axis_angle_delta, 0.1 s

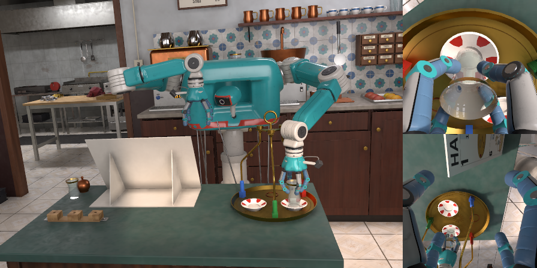R 361 -161 319, -2 0 -100, -58 81 1, 104, tips 0 -59 123, 58 0 124, 0 59 123, -59 0 123. L 507 160 73, 0 -1 -100, 99 11 0, 31, tips 0 21 123, 23 0 123, 0 -24 123, -23 0 123. Base. Camera 1762 -166 575, -98 1 -22, 2 100 -7

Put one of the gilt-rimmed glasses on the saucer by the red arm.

right position: 0.0 0.0 0.0; gripper: 10.4; thumb: 0.0 -0.1 0.0; index: 0.0 0.0 0.0; middle: 0.0 0.0 0.0; ring: 0.0 0.0 0.0
left position: 0.0 -0.1 -0.5; rotation: -0.12 -0.84 -0.53 0.1; gripper: 1.7; thumb: 0.0 -0.9 -0.4; index: -1.2 -0.3 -0.5; middle: 0.0 1.5 -0.6; ring: 1.3 -0.3 -0.5
base: 0.0 0.0 0.0
